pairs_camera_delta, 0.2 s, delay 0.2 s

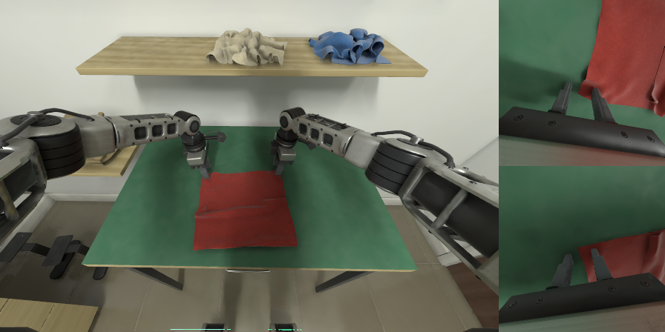R 104 4 686, -10 67 74, 8 75 -66, 34. L -156 16 678, 10 65 75, 4 75 -66, 37. Base. Head 0 50. Camera 1350, 0 -64 -77

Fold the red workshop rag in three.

R: position x=+0 y=+5 z=+6 rotation rx=+0.1 ry=+0.0 rz=+0.0 | L: position x=+0 y=+5 z=+6
